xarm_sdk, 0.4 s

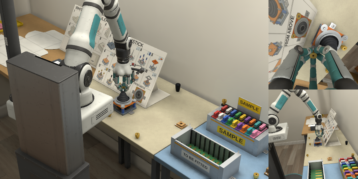R 527 122 892, 0 0 -100, -77 64 0, 16, tips 0 -16 146, 16 -5 146, 10 13 146, -10 12 146, -15 -5 146. Base. Camera -980 -1042 2034, 69 50 -52, 59 -81 0
arm.set_servo_cartesian([526.8, 122.2, 892.0, 180.0, -0.1, -129.6])
arm.set_gripper_position(84)
arm.move_thumb(0.0, -15.5, 146.0)
arm.move_index(15.7, -5.0, 146.4)
arm.move_middle(9.6, 13.1, 145.8)
arm.move_ring(-9.5, 12.5, 146.1)
arm.move_little(-15.2, -5.1, 146.3)
base.move(0.0, 0.0, 0.0)

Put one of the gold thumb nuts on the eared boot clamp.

arm.set_servo_cartesian([527.3, 121.1, 883.6, 180.6, 0.2, -129.6])
arm.set_gripper_position(4)
arm.move_thumb(0.0, -6.5, 141.1)
arm.move_index(1.7, -2.5, 139.2)
arm.move_middle(1.1, 3.7, 138.9)
arm.move_ring(-1.7, 2.2, 139.5)
arm.move_little(-1.3, -1.6, 138.3)
